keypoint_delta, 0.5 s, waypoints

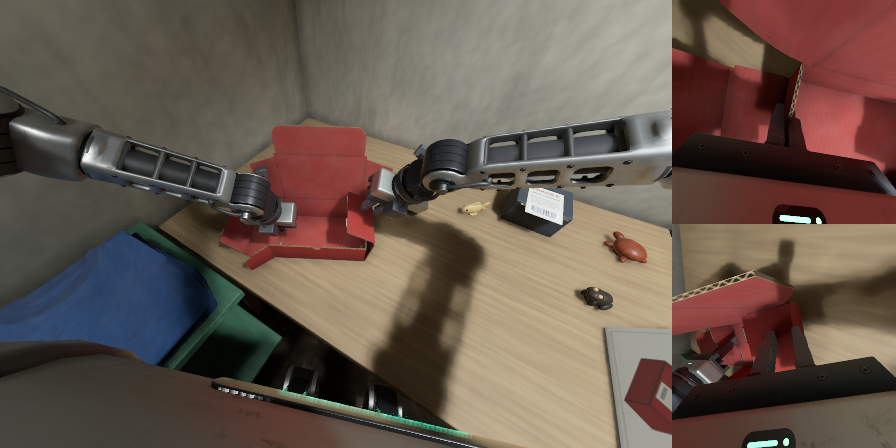R 82 382 348, -37 84 39, 91 42 -5, 22. L -141 461 357, 2 92 39, 100 0 -6, 2. Base. Head 10 52. Camera 479, 0 79 62, 100 0 0

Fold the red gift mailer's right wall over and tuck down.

R482514499481483515519504512 L499507503504503494495503495 B500500500
